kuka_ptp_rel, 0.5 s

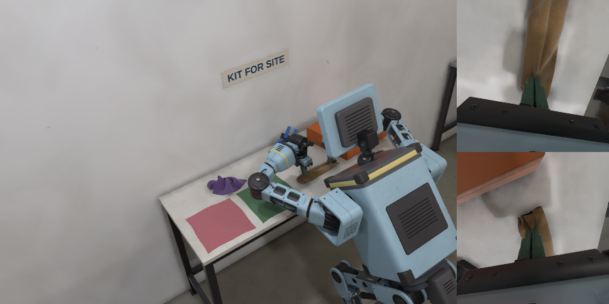R joints 139 32 -84 110 -76 91 -10, 475 -87 34, -1 12 -99, -100 2 1, 2. L joints 136 34 -79 111 -77 92 -12, 474 86 40, 0 -18 -98, -100 3 -1, 2. Torso joints 217. Base. Camera -668 1016 1213, 75 -34 -56, -49 -86 -13

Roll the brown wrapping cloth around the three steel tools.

R: PTP_REL {A1 1.27, A2 0.57, A3 1.41, A4 3.22, A5 1.90, A6 0.73, A7 3.09}
R: GRIP(0.0)
L: PTP_REL {A1 0.88, A2 0.77, A3 1.18, A4 3.34, A5 1.54, A6 0.50, A7 2.94}
L: GRIP(0.0)
